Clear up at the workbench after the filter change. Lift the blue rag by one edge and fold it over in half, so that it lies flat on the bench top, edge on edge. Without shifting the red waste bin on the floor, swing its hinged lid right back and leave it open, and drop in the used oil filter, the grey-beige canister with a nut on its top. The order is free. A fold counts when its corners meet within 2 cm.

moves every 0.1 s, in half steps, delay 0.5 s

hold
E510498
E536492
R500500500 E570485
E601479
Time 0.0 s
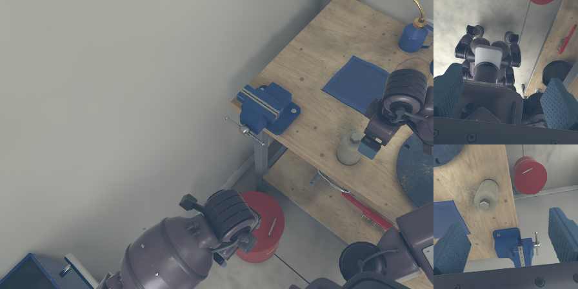C562 R574710356500600501432500426094e641706323 L489709300500600500568500574094e422691252

E617475
E614476
E591481
E556488
hold
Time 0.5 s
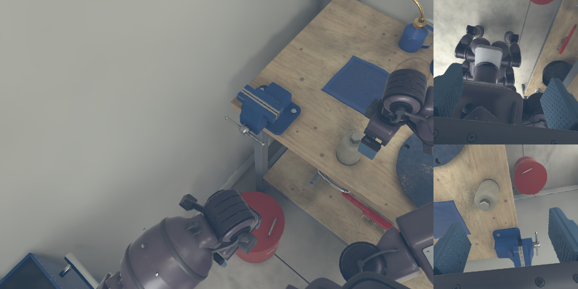C562 R574710356500600501432500426094e641706323 L489709300500600500568500573094e422691252

hold
hold
hold
hold
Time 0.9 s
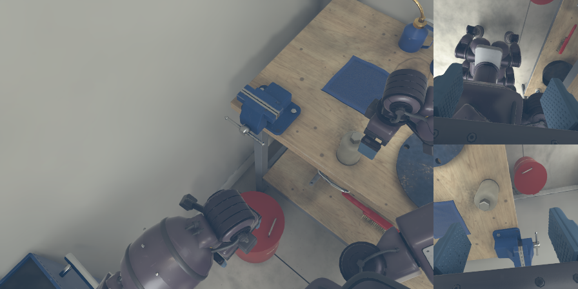C562 R574710356500600501432500426094e641706323 L489709300500600500568500573094e422691252

hold
R474514518500512500493e489506533 L488500501500496500500
R449526538500524502484e475504558 L476500500500492500500
R429542556500532502500 L464502503500490500500
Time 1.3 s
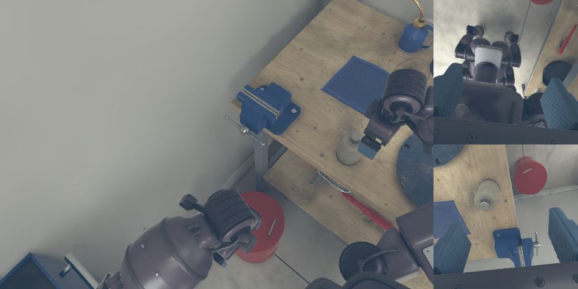C562 R574710356500600501432500426094e641706323 L489709300500600500568500573094e422691252

R428546564500536504476 L460502502500490500500
R436550571500538504500 L460498496500488500500
R445556579500538504483 L456498496500486500500
R460564587500540504500 L450500498500484500500
R480566591502540504491 L446500497500484500500
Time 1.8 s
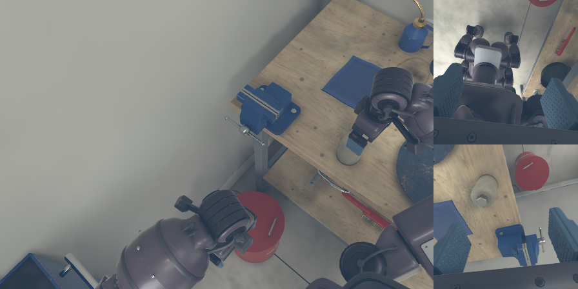C562 R563716364499600501421499439084e637706332 L484710300500600500564500577094e420692250

R510562589502540504500 L446500493500484500500e479504466
R535560585502538504492 L447498491500484500500
R557556579502538502500 L445500489500482500500
R572552573502538502491 L443502489500482500500
